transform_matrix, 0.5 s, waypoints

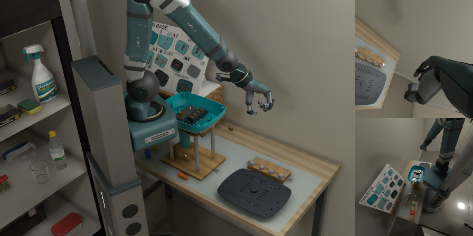R 398 -219 376, -9 -36 -93, 100 -6 -7, 13, tips 18 27 106, 17 67 108, 6 44 74. Base. Camera -389 -1225 1194, 35 76 -54, 88 -46 -7
matrix: 0.030 0.995 -0.092 0.398 0.930 -0.061 -0.362 -0.219 -0.366 -0.075 -0.927 0.376; gripper: 0.013; thumb: 0.018 0.027 0.106; index: 0.017 0.067 0.108; middle: 0.006 0.044 0.074
base: 0.000 0.000 0.000

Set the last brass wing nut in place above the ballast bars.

matrix: -0.360 0.932 0.038 0.534 0.867 0.349 -0.356 -0.067 -0.345 -0.095 -0.934 0.333; gripper: 0.014; thumb: 0.018 0.028 0.106; index: 0.017 0.067 0.107; middle: 0.006 0.044 0.073
